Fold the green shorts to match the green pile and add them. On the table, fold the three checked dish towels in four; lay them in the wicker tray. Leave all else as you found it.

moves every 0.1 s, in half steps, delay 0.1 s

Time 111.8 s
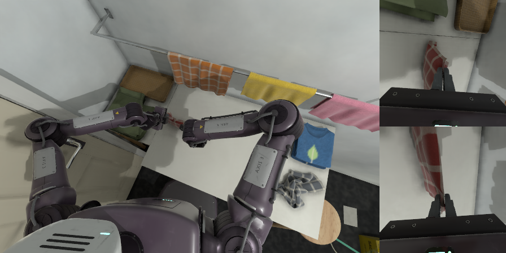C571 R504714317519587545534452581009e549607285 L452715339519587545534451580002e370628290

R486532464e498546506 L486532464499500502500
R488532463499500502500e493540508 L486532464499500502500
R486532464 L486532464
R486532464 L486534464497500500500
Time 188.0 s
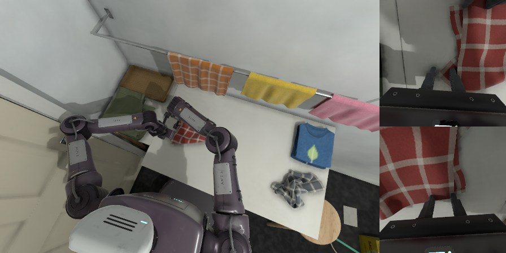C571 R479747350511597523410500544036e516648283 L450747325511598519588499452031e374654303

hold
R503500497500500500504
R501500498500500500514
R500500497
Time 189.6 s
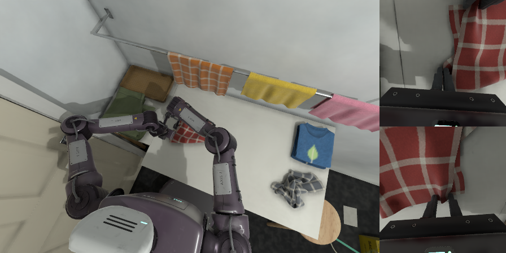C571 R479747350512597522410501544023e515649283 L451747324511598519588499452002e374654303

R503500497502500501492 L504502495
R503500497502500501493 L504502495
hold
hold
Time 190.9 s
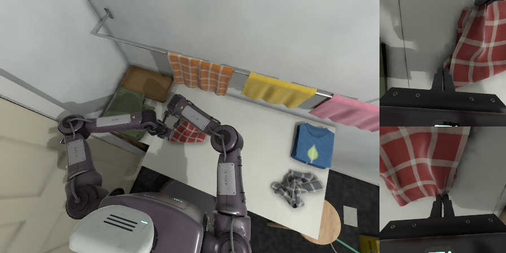C571 R481738349511597523410500544004e520644283 L451742324511598519588499452002e373652303

R509466492 L497474500
R509474492 L498480499
R505480494 L498486499
hold
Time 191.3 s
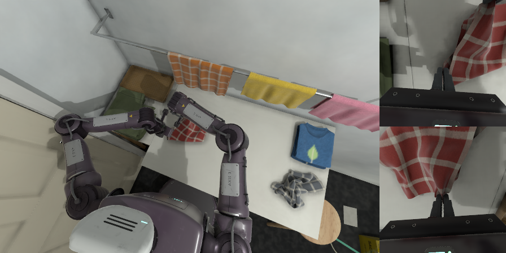C571 R483732348511597523410500544004e524640282 L450737325511598519587499451002e372650302

R503496497
hold
hold
hold
R503494497 L503494497e507488504
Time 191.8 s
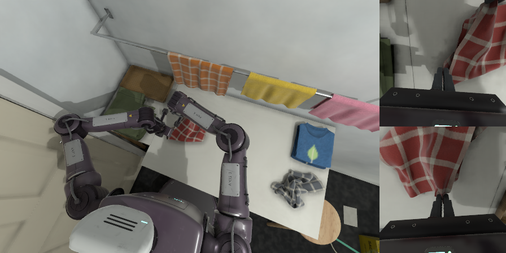C571 R483731348511597522410500544004e524639282 L450737325511598519587499452002e372649302

R501484498e494484500 L501482498e506480502
R501468498e493470502 L500468497e504470501
R501454496e494460500 L498458496e503462500
R501446496e497456500 L501446496e502456501
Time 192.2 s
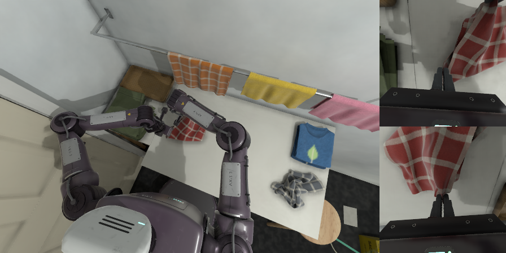C571 R483726348511597523410500544004e524635282 L450732325511598519587499452002e372645302

R501452496e497460500 L503450497e503460503
R503462497e494470500 L501462498e504466501
R501468498e494474500 L501468498e504470501
R501470498e494474500 L501470498e504470501
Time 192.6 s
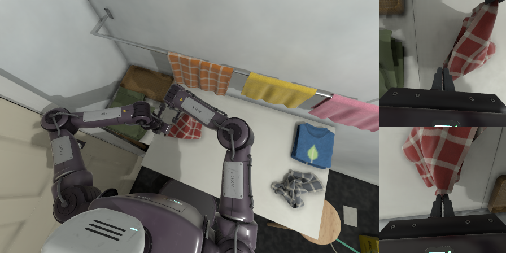C571 R483717348511597522410500544004e525625282 L450722325511598519588499452002e372636303

R501468496e496472502 L500468497e504470501
R501464496e496468502 L501464496e504466501
R503462497e494464500 L501462496e504462501
R503470497e493470502 L503468497e504468501
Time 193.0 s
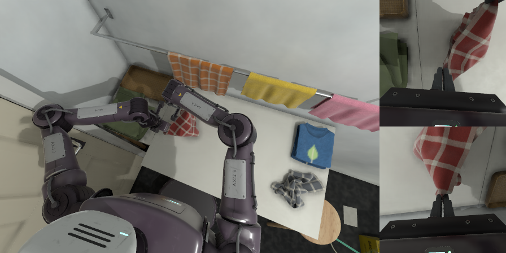C571 R483709348511597523410500544004e524618282 L450715325511598519588499452002e372628302

R501482496e493484502 L501482498e504480501
hold
hold
hold
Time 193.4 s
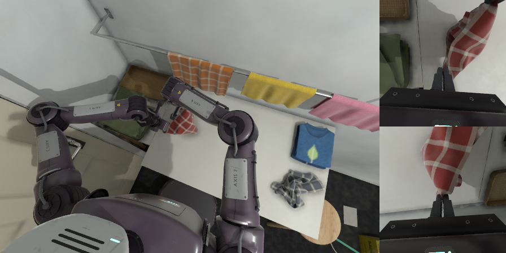C571 R483707348511597522410500544004e524613282 L450712325511598519587499452002e372623302

hold
hold
hold
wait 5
R516490490505506504500 L508488499501494496500
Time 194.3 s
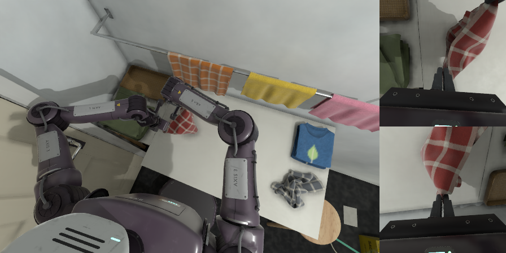C571 R483706348511597522410500544004e524613282 L450712325511598519587499452002e372624302

R532482485508510507500 L513476503502486491500
R547474480511514509500 L519466506503480487500
R552470477512518513500 L523462510503478484500
R554468475514520515500 L522460511503476484500
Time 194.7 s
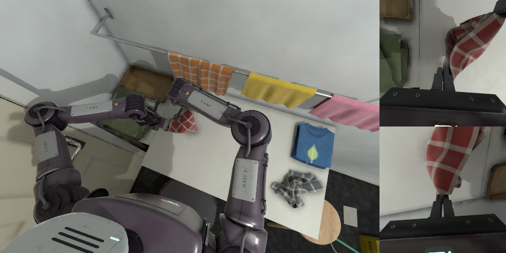C571 R489703345509596527413494550004e535611280 L452707326515597521591494460002e371623302

R552468477514520512500 L522458511504474483500
R549466477514520512500 L521458510504474483500
R547466477514520512500 L518458510504476483500
R545466478514520512500 L519458509504476483500
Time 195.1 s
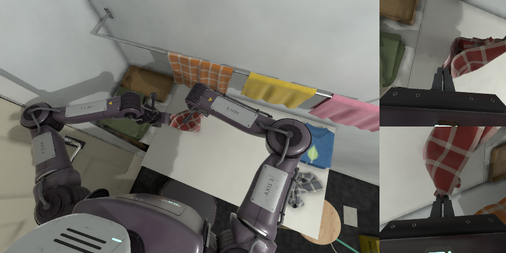C571 R499697341505594535422482559004e554609272 L456700329522594527596484476002e369622301

R544468480514520512500e551488460 L518458510503474484500
R540466482514520512500e545490460 L518458510503474484500
R537466485514520512500 L516458509504476483500
R534466485514520512500 L512458511503476481500
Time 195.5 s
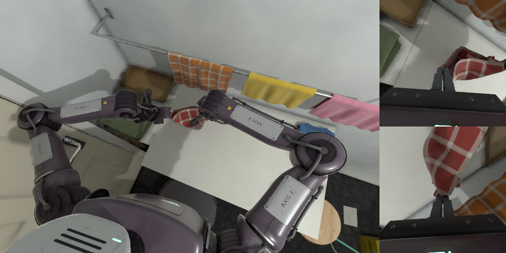C571 R510689336502589546436466569004e566607263 L461690332529589535596471496002e368620300

R529466485515520513500 L512458511503476481500
R523464488514520512500 L511456509504474483500e500486503
R522464490514518512500 L509458508503474484500
R519464490512518511500 L508458509503476484500
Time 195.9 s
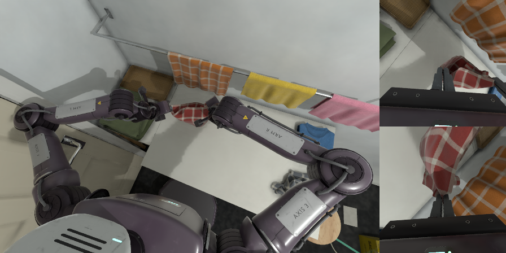C571 R516681334502584555451453573004e574606254 L463680335533584543590458513002e366618300

R519466490512518511500 L508458509504476483500
R518466489512516511500 L505458510504474483500
R516464490512516511500 L506458508503474484500
R516462490511516509500 L508456507503476484500
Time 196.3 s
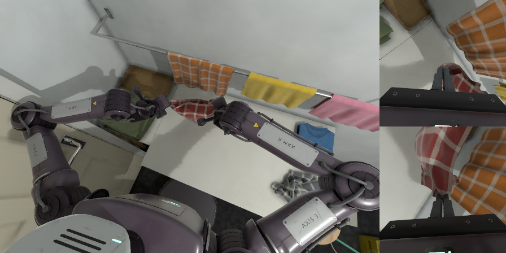C571 R521674332503578562465443574004e579606247 L465671337535578552579446528002e367616300

R516464490511516509500 L506456508504476483500
R515462492512516511500 L503456508504474483500e515476508
R514462491512516511500 L503458508504474483500e516460506
R514464491511518509500 L505456507503476484500e517456504
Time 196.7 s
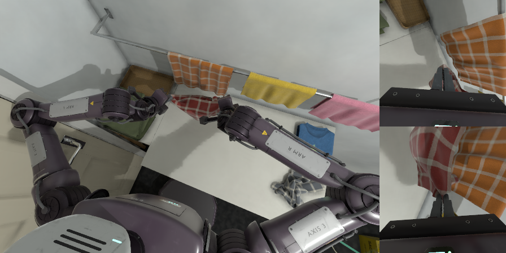C571 R524666331505573568478434572004e582605241 L466662339534572561565436541002e370613301

R512464492512518511500 L503456505503476484500e519454503
R509462492512516511500 L502458507504474483500e521456503
R509460492511516509500 L500456506504474483500e523456501
R507462492511516509500 L500456506503474484500e524452500
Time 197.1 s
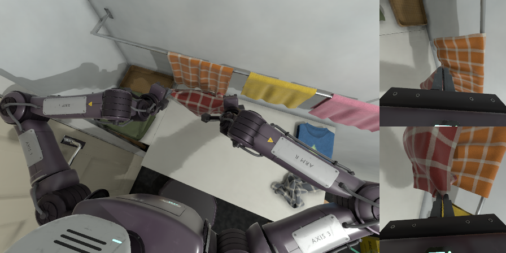C571 R527658329508567574493427568004e584604237 L467652341530566569547427549002e373602302

R505462494512516511500 L500456506503474484500e525450498
R504462493512516511500 L500458503503474481500e527450494
R502462494511516509500 L500458503503476484500e525452493
R501468496509514508500 L499466502503482487500e522462493
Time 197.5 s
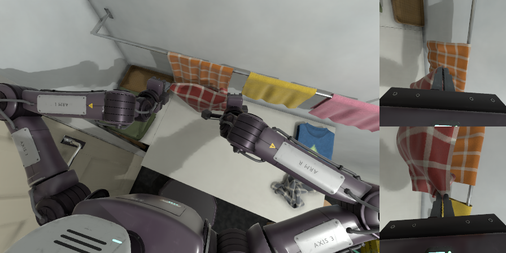C571 R529650328512561578507421561004e584602236 L468643343525561576526421555002e379591301

R498478496507510504500 L497478500502486491500e517472493
L497488500501492496500
hold
R498498499
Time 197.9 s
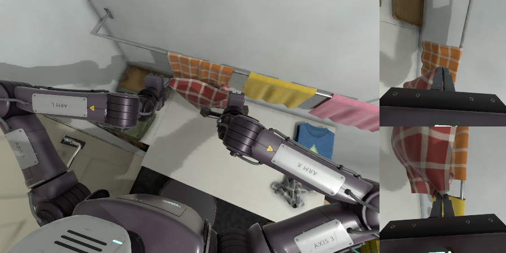C571 R529645327516558580514419556004e583600237 L468638344520558579515418556002e383585299

hold
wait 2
R497498497 L497498497
R494498498 L495500496
hold
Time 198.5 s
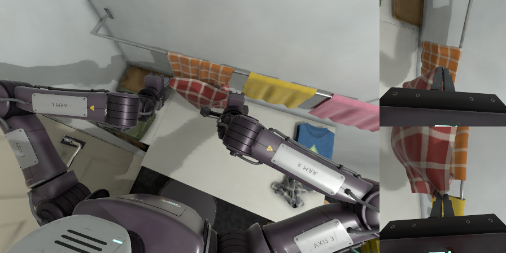C571 R529645327516558580514419556004e583600237 L468638344520558579515418556002e383585299

hold
hold
hold
hold
R504498495 L493498499e494498498
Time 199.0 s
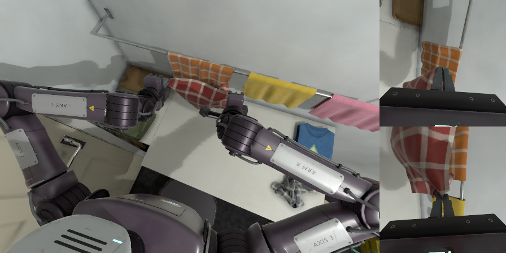C571 R529645327516558580514419556004e582600238 L467638344520558579515418556002e382585299

R508498497 L489498501e490494494
R505498497 Le491496495
R501510496 L495510496
R500566497e506526500 L498566499e514490502
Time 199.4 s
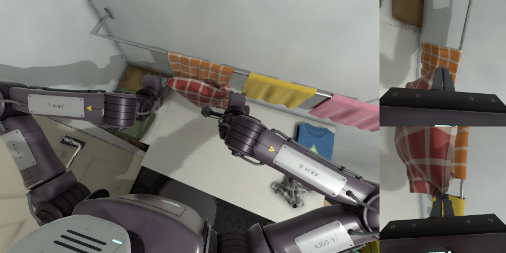C571 R530645327516558580514419556004e583601236 L466638344521558579515418556002e381584298

R497626497e510552501 L498628499e536492510
R498654490502500501500e512570495 L495654490e546524529
R495640475e513558485 L493640475e541550538
R485536444e504494490 L486538443e522512511
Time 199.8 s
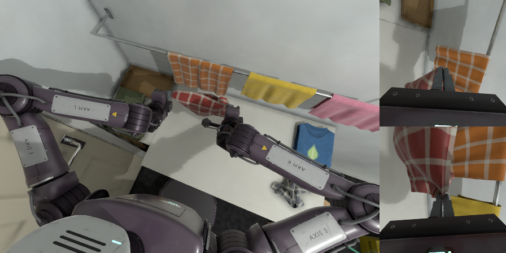C571 R530672326516558580514419556004e585610237 L465665343520558579515418556002e388585301

R475426420e492434501 L479428418e500452476
R481376436e486420501 L479374436e479408442
R496374478e486426495 L489372480e469396417
R506410521e488444492 L504410522e474428432
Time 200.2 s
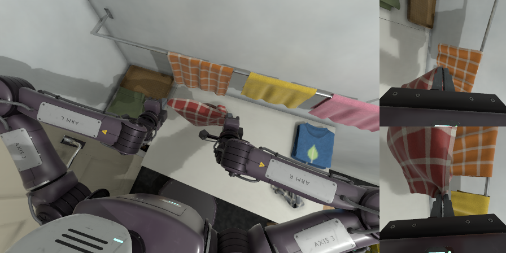C571 R527662315515557581514418556003e584602234 L463655331521557579515418555002e389577297

R513452549e491472498 L513454549e485474471
R510484543 L511484542
R504494517 L504494517
R498494496
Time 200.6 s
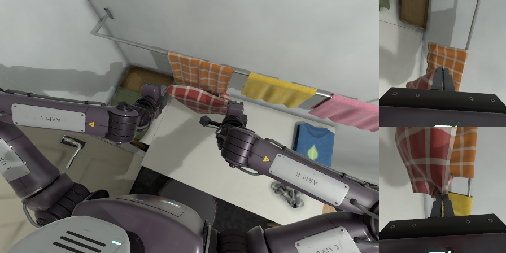C571 R529649322516558580514419557003e582594234 L465642339520558579515419556002e385568288

hold
hold
hold
hold
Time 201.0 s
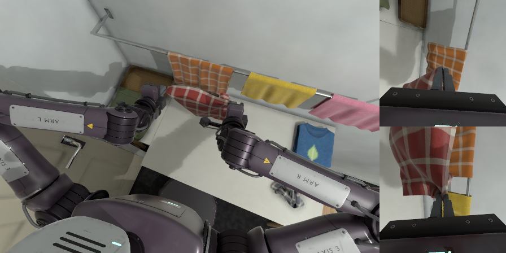C571 R528648320516558580514418556003e583594233 L464641337521558579515418556002e385567287

hold
R500500500 L497500500
R498500499 L498500499
R498498499 L498500499
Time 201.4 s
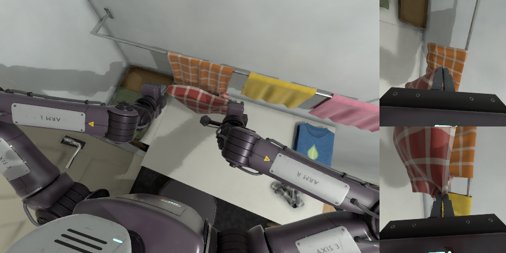C571 R529649322516558580514419556003e583595233 L464642338520558579515418556002e385568288

R498498499
hold
hold
hold
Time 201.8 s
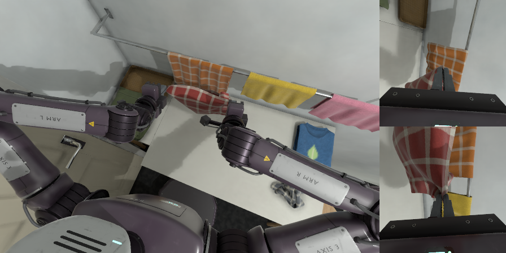C571 R529649322516558580514418556003e583595233 L464642339520558579515418556002e385568288

hold
hold
hold
hold
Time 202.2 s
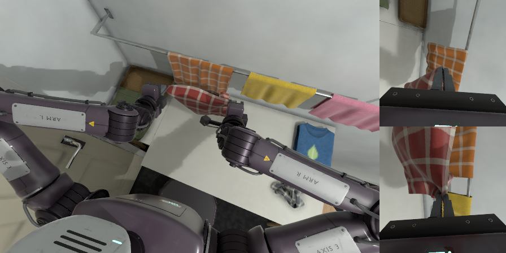C571 R529649322516558580514418556003e583595234 L464642339520558579515418556002e385568288

hold
hold
hold
hold
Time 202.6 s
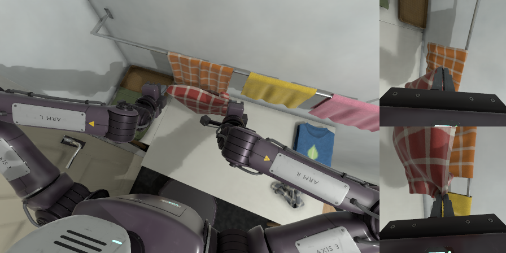C571 R529649322516558580514418556003e583595234 L464642339520558579515418556002e385568288

hold
R503510484497498497500 L515510489497506503500
R511524472492494493500 L531524479496514507500
R516534463491490492500 L545538473495518509500
R518542458489488491500 L553546467494522510500
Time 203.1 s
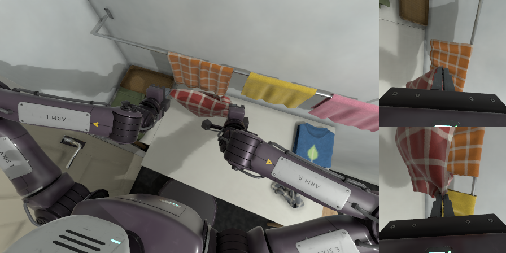C571 R530653318515560578510420560003e584596231 L469646336524560576522420556002e387568289

R518546455489488488500 L553548467494524510500e540510521
R516546458489488488500 L549550468494524510500e537512519
R510544461488488489500 L543552472494524510500e533518520
R507546464486488488500 L541552475494526510500e528522522
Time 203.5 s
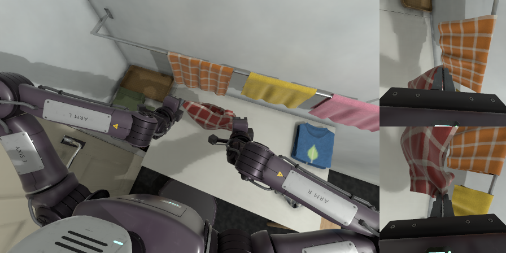C571 R535663309514566574498425566003e588603222 L481657329531566568538426555002e397570294

R505546467488486487500 L537552476492526512500
R504548471489486488500 L531552479492524512500
R501546474488488489500 L528554480494524510500
R496546478486488488500 L524554481494524510500
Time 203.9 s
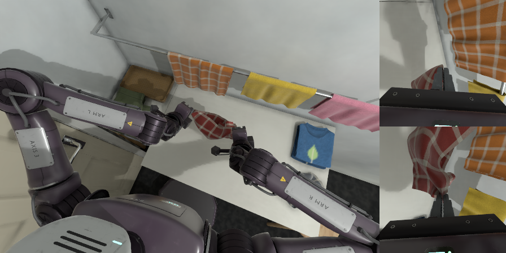C571 R536674302512571569484433572003e590608216 L489669325537573558555433550002e403575298

R492550479488486487500 L522554484492526512500e518526516
R489554482486486485500 L518558489492526512500e517526514
R489558482485484484500 L519558490494526510500e518530516
R489558485485484484500 L518560492492526512500e520532517
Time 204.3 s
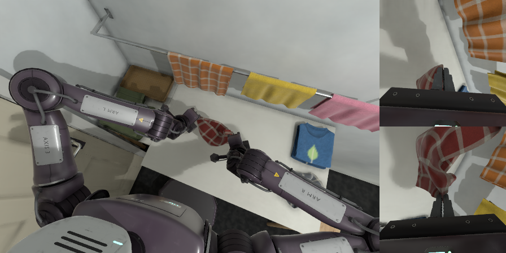C571 R535686298513577563470443576003e590610219 L495682322540579546569441541002e407581302

R491554486486484485500 L515560495492526512500e521532516
R489544488485484487500 L514558499492526512500
R487528494486486485500 L506554505492526512500e507542517
R484514500488486487500 L501548511494526510500e494550519
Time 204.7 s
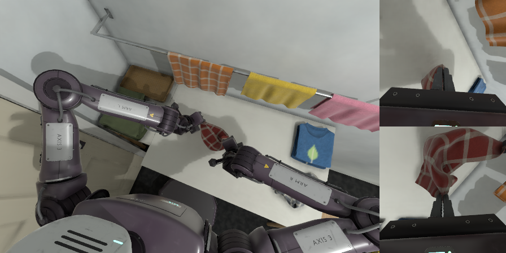C571 R533697296515582555455456577003e588612228 L499696322540585534582450529002e412588305

R471506512488488489500 L489544525494526510500e484552518
R458500521488490489500 L478540537492526512500e474556517
R447500528489490488500 L468540546492526512500e477554514
R443500532491490489500 L462540549494526513500
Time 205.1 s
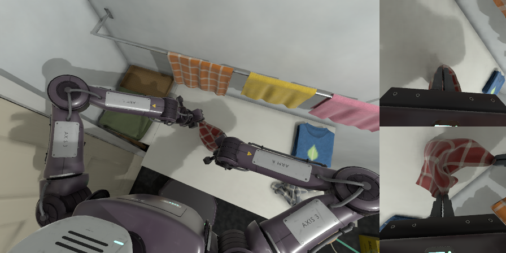C571 R527699300517585549444467576003e581609244 L496706329537590521590459514002e409599309

R444500531491490489500 L465540546495526512500
R449500528491490492500e434478567 L470542540494524510500e505538504
R458502527492492493500e437470551 L471548533495518509500e506548508
R464502529495494493500e450484539 L472550529498512506500e506548505
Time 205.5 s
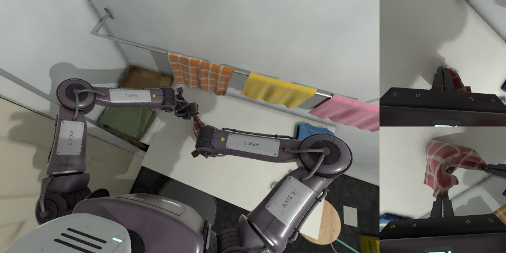C571 R515699307520587545437477574003e567606262 L489716339532594509595468498002e408606311

R469506529495494493500e460500531 L474554527499510504500e507552504
R472508532494494495500e465506525 L475558526499510504500e513558501
R473510534495494496500e466508524 L477558523498510506500e517556499
R473512534495494496500 L479558521498510506500e524552497
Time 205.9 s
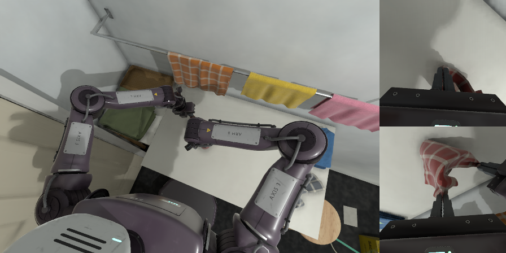C571 R508701315522588542433483572003e556604270 L483729345529596505595472491002e408617311

R471514533 L480560520e521554494
R471516533 L481558518500502500500e517558493
R475514526 L487546512
R483512517 L492530506
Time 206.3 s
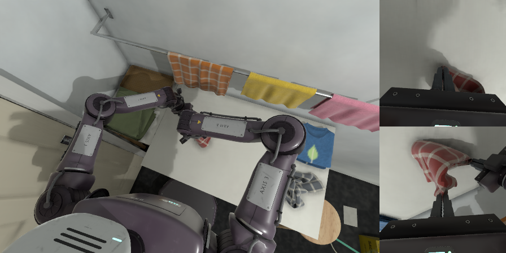C571 R502705323522589541431485571003e548606275 L479742350527596502596473488002e412629310

R492504506 L496512502
R498500499 L498502496502500501500
L500498497
hold
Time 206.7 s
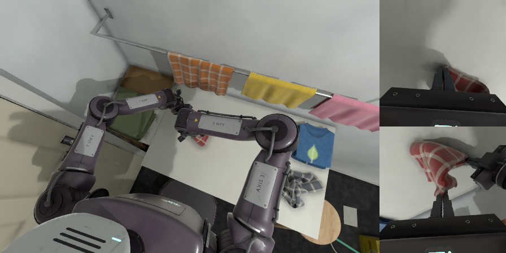C571 R501706324522588541431485571003e546608276 L479745351527596503596474487002e413632310

hold
hold
R500498497 L498498496
R500496494 L500496494
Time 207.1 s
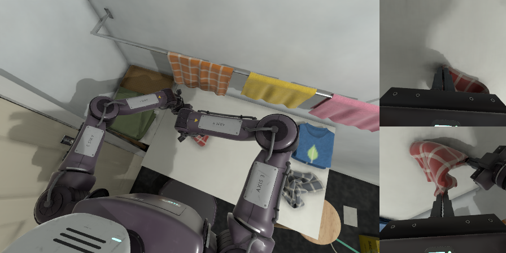C571 R501706324522588541431485571003e546608276 L479745351527596503596474487002e413632310

hold
R501498496
hold
hold
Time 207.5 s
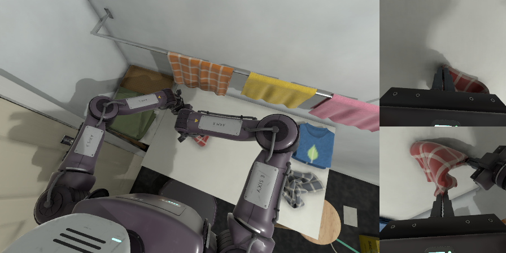C571 R501706324522588541431485571003e546608276 L479745351527596503596474487002e413632310

hold
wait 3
R484500494498498499500
R467500490496496499500
R452502485494494498500e453500517
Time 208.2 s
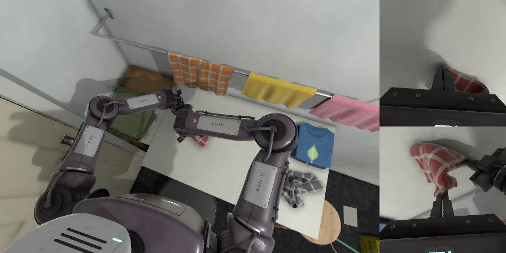C571 R498706323522589540430486570003e545608277 L479745351527596503596474487002e413632310

R444506483493494496500e439488518
R441508483491494498500e437494517
R441510486493494499500e446508514
R444512488493494499500e450518512
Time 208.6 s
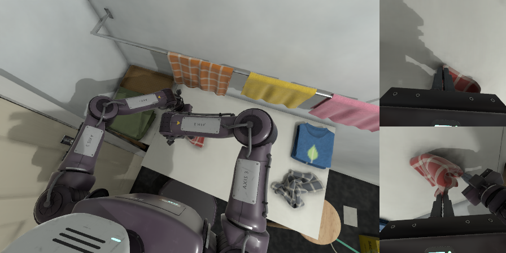C571 R486708320522591536427491568003e533607280 L478745351527596503596474488002e413632310

R445512490493494499500e452516509
R444514491493492499500
R443518493493492499500
R443522493493494499500
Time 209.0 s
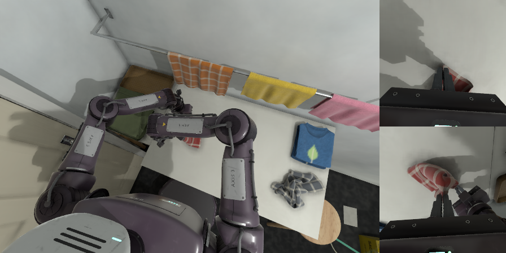C571 R473711319521592532423496564003e522610282 L479745351527596503596474487002e412632310

R447522494493494499500
R459518496493494499500
R473512498
R487506497
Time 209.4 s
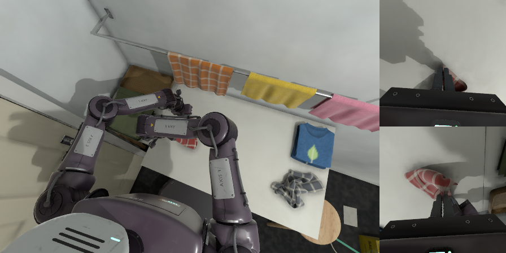C571 R463716318521594528421500561003e510615283 L478745351527596503596474487002e412632310

hold
hold
hold
hold
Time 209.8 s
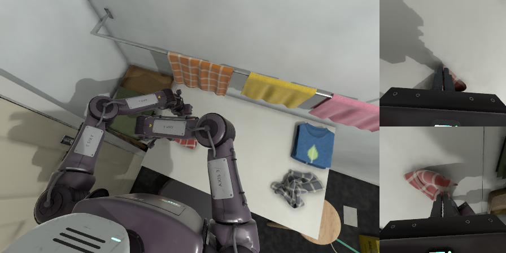C571 R462717318521594528421500561003e509616283 L479745351527596503596474487002e413632310

hold
hold
R503498497500500500514
R503498497500500500506
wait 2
R500498497500500500507
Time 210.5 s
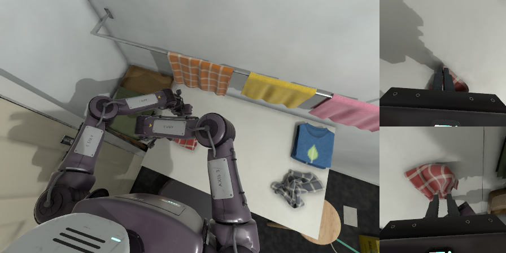C571 R462717318521594528421500561017e509616283 L479745351527596503596474487002e412632310

hold
hold
R503498497
hold
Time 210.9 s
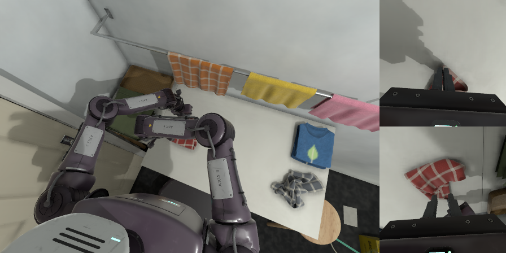C571 R461717318521594528421500561024e509616283 L478745351527596503596474487002e412632310

hold
R503498497500500500515
hold
R504492495500504506503 L500494497
R511480491501512511500 L500488497
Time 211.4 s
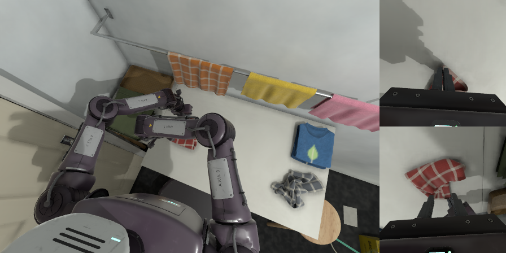C571 R462717318521594528421500561039e509616283 L479745351527596503596474487002e412632310

R522468484501516517500 L500480497
R530462481501516517500 L503474497
R534466479501518517504 L503470497501498498500
R533480478501520520500 L501468498501494496500
